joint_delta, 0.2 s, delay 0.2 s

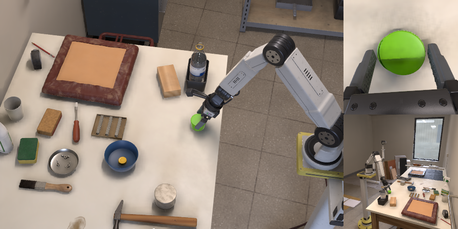R joints 29 44 114 86 15 -110, 538 -176 40, 43 7 -90, -1 -100 -8, 68. Camera 521 1009 1626, 6 -60 -80, -99 -14 2

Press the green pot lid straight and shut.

R498508495512499488500
